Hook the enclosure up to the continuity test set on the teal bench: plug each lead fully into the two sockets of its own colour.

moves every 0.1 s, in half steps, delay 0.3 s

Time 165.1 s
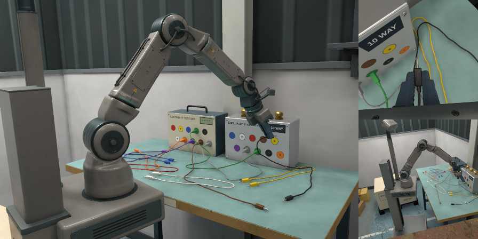C510 R585571548547586519538500408011e494473501

R498568534503462501500
R503582521501480502500
R503572512500492500500
R500552504
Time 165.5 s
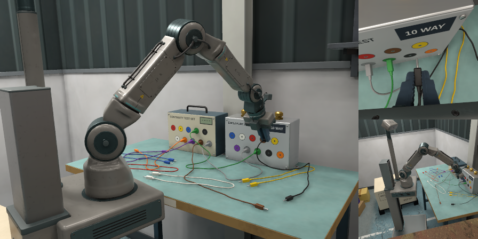C510 R584578558535586536573499432011e507480490

R498524501
R500508500
hold
hold
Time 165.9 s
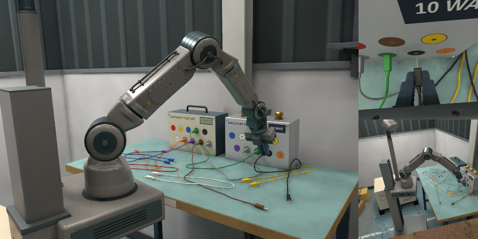C510 R584593561530586540580500439011e515489491

hold
R502496504
R505496506
R508502512
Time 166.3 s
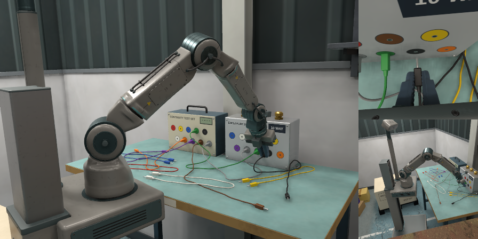C510 R584594561531586540579500439011e516490491

R510506513
R510504513
R509500511
R506500508
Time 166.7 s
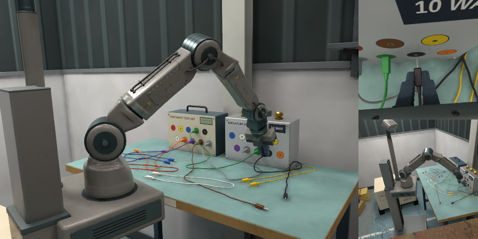C510 R585594562531586540579500439011e516490492

hold
hold
R509500509
R515500518
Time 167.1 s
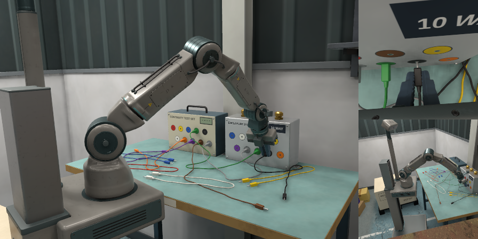C510 R587595565530587540579500439011e517492494

R515500519
R515500519
R514500516
hold
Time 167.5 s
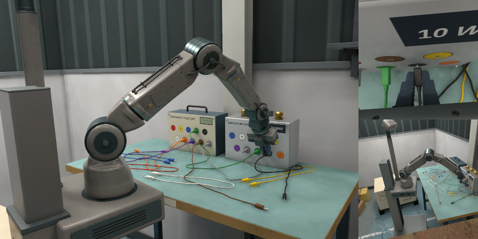C510 R588595566530587539579500439011e518493495

hold
R505498506
R497498499
R497498497
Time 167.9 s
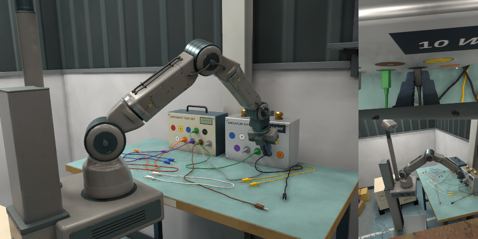C510 R588594567529587539579500439011e518494496

R497498497
hold
hold
R498498501500498500510
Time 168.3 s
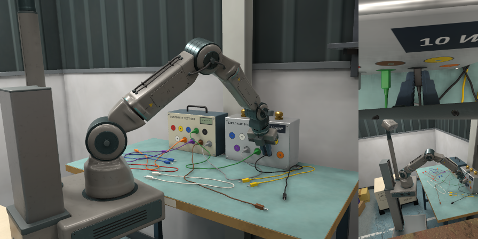C510 R588595567531587539579500439011e517493495

hold
R500498500
hold
hold
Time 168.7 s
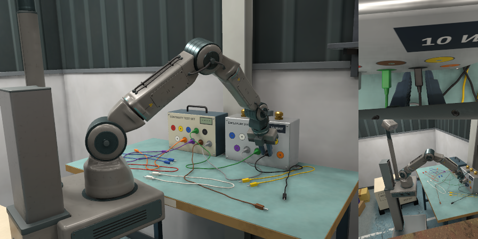C510 R588594567531587540580500439021e517493495

hold
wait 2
R492476488
R483452477500498500503
R474436468500484500500
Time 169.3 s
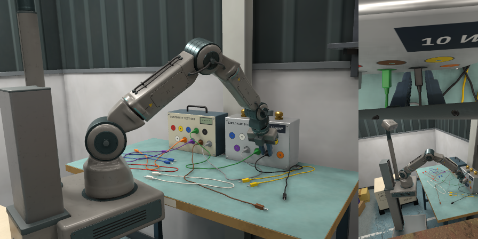C510 R588594567530587540580500440021e517493495

R473432464500470500500
R475442465500458500500
R478456471501450502500
R481472478501444502500
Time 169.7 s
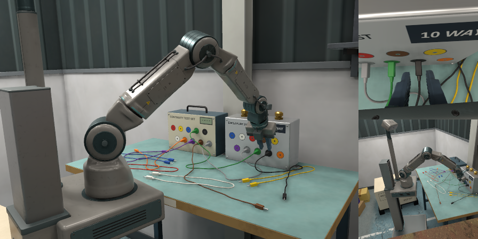C510 R585586562529587541583499444024e514487489

R485480481502442499500
R484488485502442499500
R485492487500440500500
R488496488500440500500
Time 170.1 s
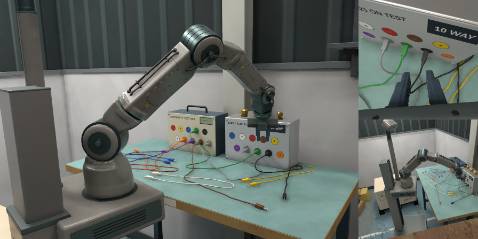C510 R580576555512587548597500476024e516488472

R488496488500442500500
R488498488500442500500
R488500488500442500500
R490502487500442500500
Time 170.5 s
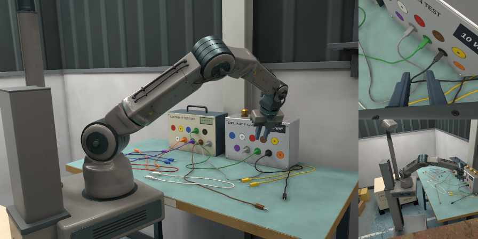C510 R577574552490587549598499521024e523497465

R490502487500440500500
R490502487500440500500
R490504487500442500500
R488506483500442500500
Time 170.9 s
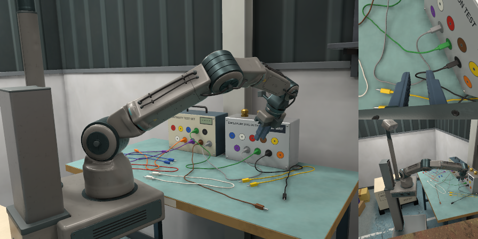C510 R575573549470587540579500561024e528506468

R489508481500442500500
R491510480499442498500
R490516478499442498500e508524532
R488522473500442500500e507524521
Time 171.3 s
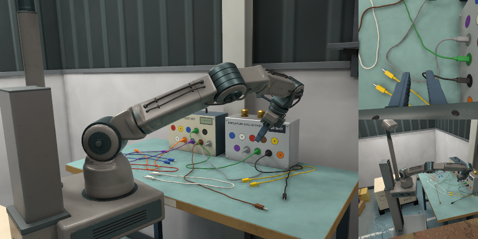C510 R572574546455587523545500590024e532514476

R485532467500444500500
R483548464500450500500
R479558463500458500500
R479558472500472500500
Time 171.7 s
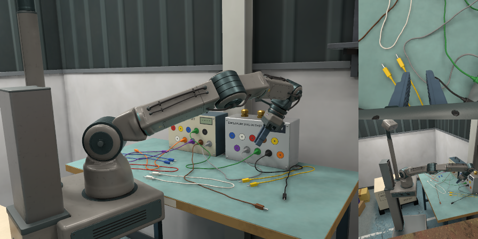C510 R570577541450587501502500600024e534519482

R481548482499484498500
R490526492
R497508497500498500500
R500500500
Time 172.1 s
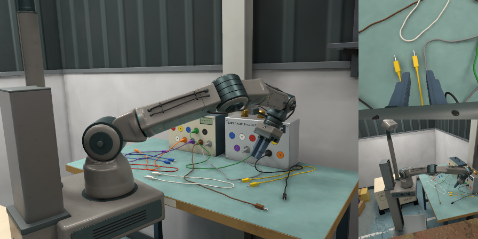C510 R567589534452587486471500596024e535521480

hold
hold
hold
R489526496500498500497
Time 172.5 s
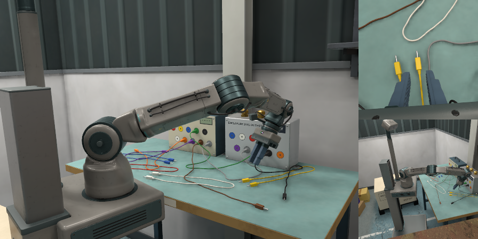C510 R565592532453587484468500595024e535522479

R479550492500496500500
R476558491500496500500
R477552493e505518482
R480544494500498500500e506520484
R486536493
